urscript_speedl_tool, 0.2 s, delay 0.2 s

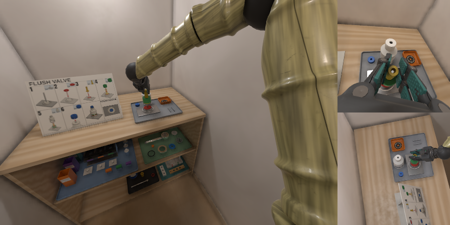R -153 282 713, 1 66 75, 100 0 -1, 23. Base. Camera 450, 0 54 84, 100 0 0

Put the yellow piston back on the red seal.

speedl(in_tool([-0.036, -0.001, 0.031, 0.00, 0.00, 0.00]), a=5)
rq_move(221)
set_base([0.000, 0.000, 0.00])
